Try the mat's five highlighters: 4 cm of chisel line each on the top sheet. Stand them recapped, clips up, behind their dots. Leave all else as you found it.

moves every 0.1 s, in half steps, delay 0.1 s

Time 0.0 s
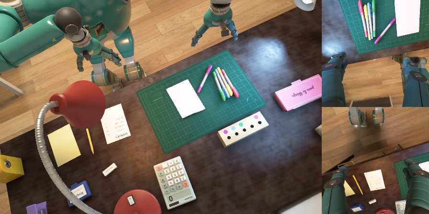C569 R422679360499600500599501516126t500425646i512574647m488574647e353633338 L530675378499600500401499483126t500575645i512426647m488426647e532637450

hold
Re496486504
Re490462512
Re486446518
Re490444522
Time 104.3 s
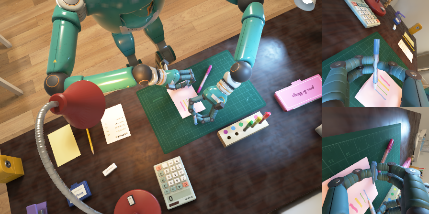C569 R507714356572567517565426516005t500487628i512509630m488509630e391670337 L511708314432554450427447542004t500512629i512491630m488491630e566673416

R498500500 L500490500504498500500
R498492500 L500488508516494502500
R496480498 L496490514530492502500
R492472496502500500500 L494494520540490502500
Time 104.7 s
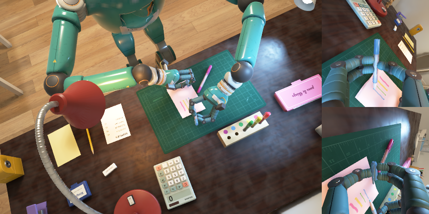C569 R507714356572567517565426516005t500487628i512509630m488509630e391670336 L511706314433556451426444538004t500512629i512491630m488491630e566670416

R488470494 L494496524546488502500i500515488
R488474496502500500500 L494498528548488504500
R490482498 L494498530546488504500e488468484
R494490498502500500500 L494500532544490502500e488470486
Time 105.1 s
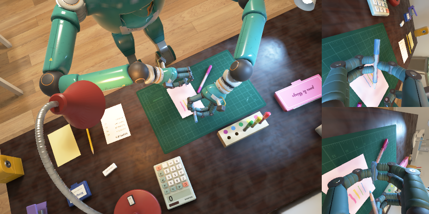C569 R505708355572567518565426515005t500487628i512509630m488509630e388667336 L510706320435568466426434511004t500512629i512491630m488491630e564663412

L496500532540490502500
L496500530530492502500
L494500528520496500500
L496500520
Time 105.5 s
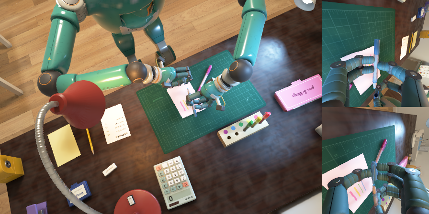C569 R504706354572567518565426514005t500487628i512509630m488509630e387666336 L509706327435574482428433486004t500512629i512491630m488491630e563659410

L498500512
hold
hold
L500500500
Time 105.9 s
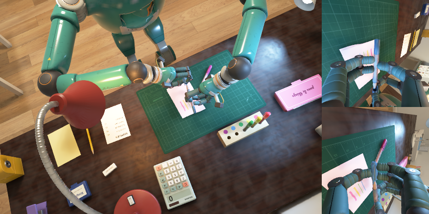C569 R504706354572567518565426514005t500487628i512509630m488509630e387666336 L508706330435575484427433483004t500512629i512491630m488491630e564658412

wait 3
L500500500502500502500
L500498502
L498498506502500500500
L496500512
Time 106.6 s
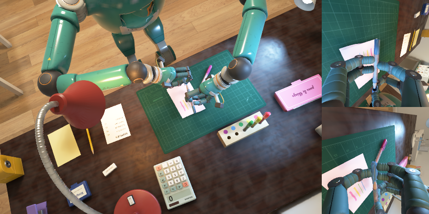C569 R504706354572567518565426514005t500487628i512509630m488509630e387666336 L508706330435574485428433483004t500512629i512491630m488491630e563658412

L496500514
L498500514
hold
hold
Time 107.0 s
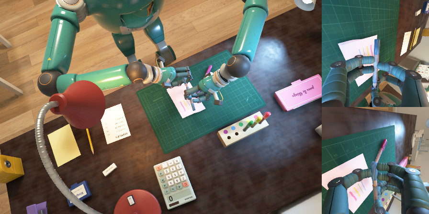C569 R504706354572567518565426514005t500487628i512509630m488509630e387666336 L507706333435574485428433482004t500512629i512491630m488491630e565658413

hold
L496500510
L494500520
L496500524
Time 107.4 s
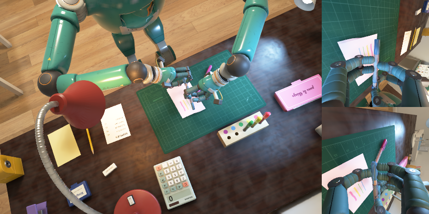C569 R504706354572567518565426514005t500487628i512509630m488509630e387666336 L507706334435574486428433482004t500512629i512491630m488491630e566658414

L494500524
L494500524
L492500526
L492502522
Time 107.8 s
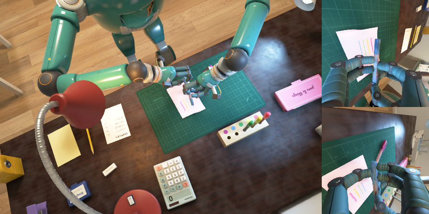C569 R504706355572567519565426514005t500487628i512509630m488509630e388666336 L506705338435574485428433482004t500512629i512491630m488491630e569657418

L494502514
L496502502t500484488i500513492
L498502492e492496490
L500502488
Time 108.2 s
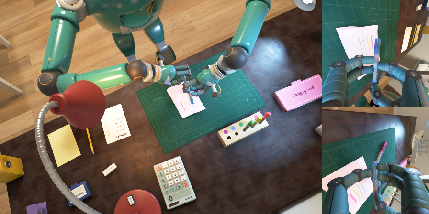C569 R504706356572567519565426514005t500487628i512509630m488509630e388666336 L506705339435574485428433482004t500512629i512491630m488491630e569657418

L502502486
L500502490
hold
hold
